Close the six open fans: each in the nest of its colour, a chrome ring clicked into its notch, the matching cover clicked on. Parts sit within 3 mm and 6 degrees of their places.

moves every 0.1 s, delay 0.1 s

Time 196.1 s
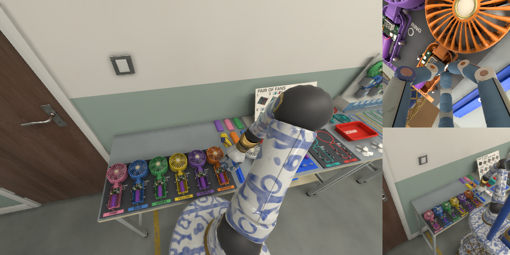C547 R541675343462592490589539523006t500488645i510506646m491505645e554549301

Rt500495501m495503501
hold
hold
hold
hold
R501499498
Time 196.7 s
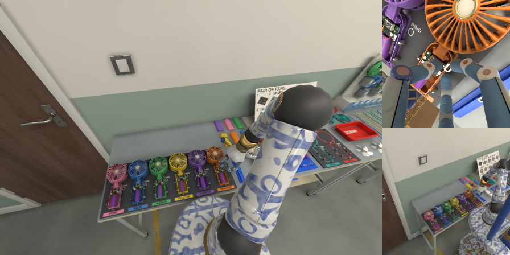C547 R541675343462592490589539523016t500483646i514508647m486508647e554549301

R501497498
R502496500
R505496502
R506497502
R503498501
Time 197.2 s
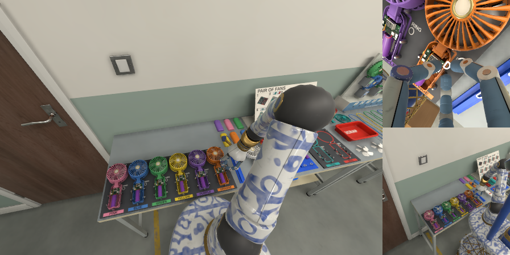C547 R542674344462592490589539523017t500483646i514508647m486508647e554549300

hold
hold
hold
R501499498502501493500
R502498498503503486500
R501499498504503485500
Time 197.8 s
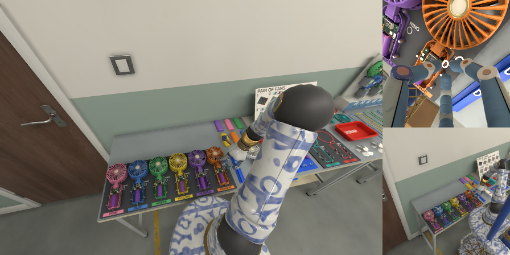C547 R542673344466594491591535523017t500483646i514508647m486508647e552548299

R502501499504502487500
R502503499503502490500
R501505498501501494500
R500506498
R500506498
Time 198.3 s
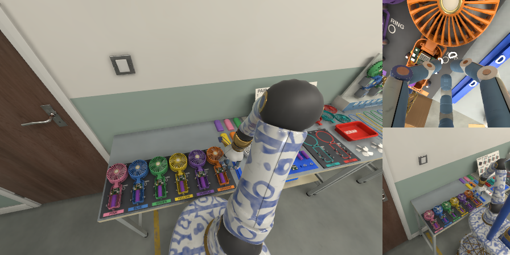C547 R544674344486599497597514520017t500483646i514508647m486508647e543544297

R500505499
R501505499
R501505499
R500504498
Rt500499501
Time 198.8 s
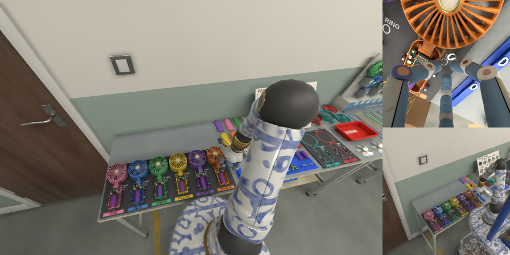C547 R544677344486599496597514520016t500484646i514508647m486508647e544545299

hold
Rt500498502
Rt500497502
hold
R501498499
